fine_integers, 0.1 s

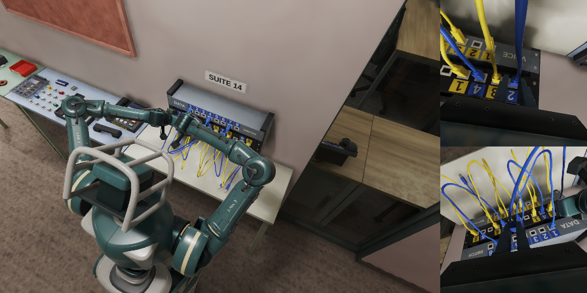R 448 1 1090, 50 6 -86, 5 99 10, 12. L 568 185 976, 72 0 -69, 0 100 0, 22. Base. Camera -128 -345 1929, 54 23 -81, 44 -90 4
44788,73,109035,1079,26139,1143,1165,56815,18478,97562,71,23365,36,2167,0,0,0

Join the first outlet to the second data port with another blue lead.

45312,227,107827,1999,26259,3110,0,56713,18380,97960,108,23346,27,2869,0,0,0
